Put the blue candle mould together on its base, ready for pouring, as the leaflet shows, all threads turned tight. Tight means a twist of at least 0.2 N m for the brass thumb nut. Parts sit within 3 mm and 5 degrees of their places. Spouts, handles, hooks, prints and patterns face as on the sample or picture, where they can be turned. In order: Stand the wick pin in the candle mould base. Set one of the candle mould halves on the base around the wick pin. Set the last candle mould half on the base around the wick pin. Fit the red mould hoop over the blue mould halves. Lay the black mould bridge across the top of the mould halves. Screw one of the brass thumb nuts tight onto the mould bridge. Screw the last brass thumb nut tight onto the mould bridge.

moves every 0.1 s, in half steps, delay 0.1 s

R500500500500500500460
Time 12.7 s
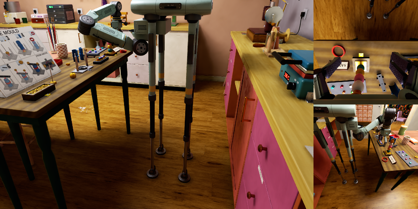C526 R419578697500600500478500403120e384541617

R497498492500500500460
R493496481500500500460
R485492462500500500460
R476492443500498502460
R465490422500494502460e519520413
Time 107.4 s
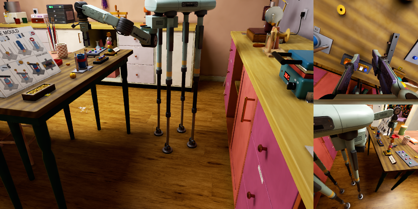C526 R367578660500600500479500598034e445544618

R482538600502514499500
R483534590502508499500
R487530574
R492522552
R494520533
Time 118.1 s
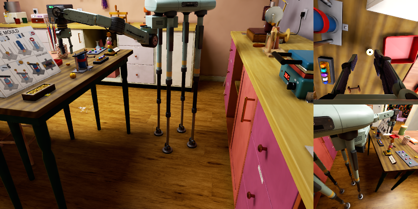C526 R342585625501600500400501504045e431543627

R481534515501500502500
R492526508
R497522503
R499514498
hold
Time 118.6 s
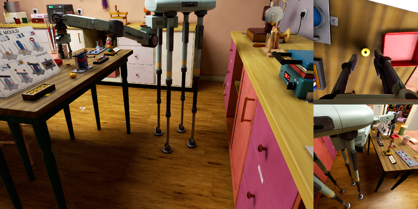C526 R339593628500600500400500504045e428547627

hold
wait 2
R500514500
R502528499
R502540499
R499540498
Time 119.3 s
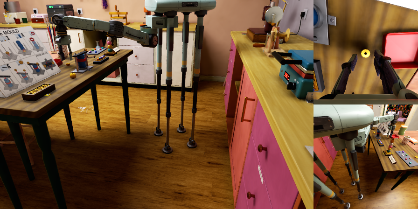C526 R339596628500600500400500504045e428549626

R500536500
R500528500
R501514502
hold
R500500500
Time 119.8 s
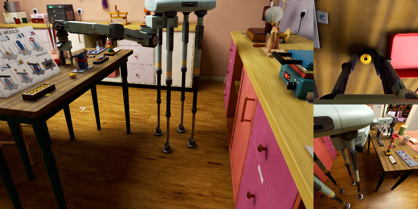C526 R339603627500600500400500504045e429552624

R500500500500500500460
R500500500500500500460
R500500500500500500460
R500500500500500500460
hold
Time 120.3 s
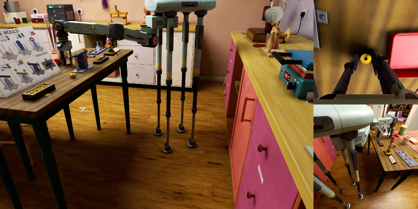C526 R339603628500600500400500504032e429552624

hold
hold
hold
hold
hold
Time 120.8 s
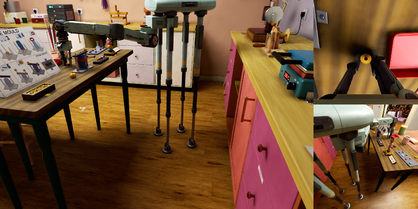C526 R339603628500600500400500504026e429552624

R500488500
R502472499500498500500
R506452498500492500500
R513436496500484500500
R529424494500464500500
R545420490500446500500
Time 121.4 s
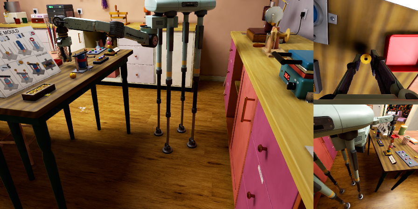C526 R340595627500600500400500499026e430548625

R556424487500436500500
R562428485502432499500
R567434479501430498500e558460490
R570442475501432498500e555482483
R575456471501438498500e565488480
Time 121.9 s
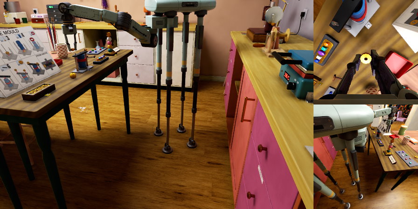C526 R355576624499600500416499446026e443536623

R578470468500448500500e573486480
R573482470500468500500e569484485
R559492473501486498500
R544502480501496498500
R529506486
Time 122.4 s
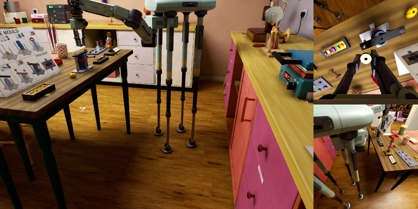C526 R373568616499600500442500419026e460532619

R515510494
R503514497
hold
hold
hold
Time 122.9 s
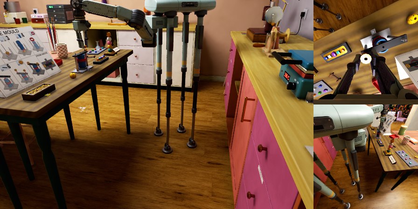C526 R377571614500600500442500419026e464533618

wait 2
R500502500
R502504499
R502506499
R500508500
R500510500
